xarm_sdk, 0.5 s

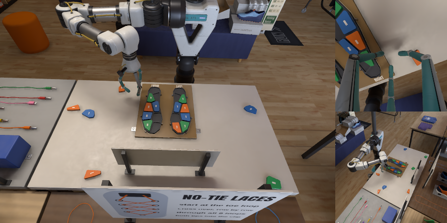R 298 -299 47, 0 0 -100, -84 -54 -1, 49, tips 0 -31 200, 27 16 199, -27 15 199. Base. Camera 992 -161 733, -63 3 -78, 1 100 3
arm.set_servo_cartesian([297.8, -299.0, 46.8, -179.7, 0.1, -57.2])
arm.set_gripper_position(239)
arm.move_thumb(0.0, -30.9, 199.6)
arm.move_index(26.9, 15.7, 199.2)
arm.move_middle(-26.9, 15.2, 199.2)
base.move(0.0, 0.0, 0.0)

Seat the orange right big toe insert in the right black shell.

arm.set_servo_cartesian([248.2, -381.1, 32.6, -179.9, -0.1, -90.1])
arm.move_index(27.0, 15.7, 199.1)
arm.move_middle(-27.1, 15.2, 199.2)
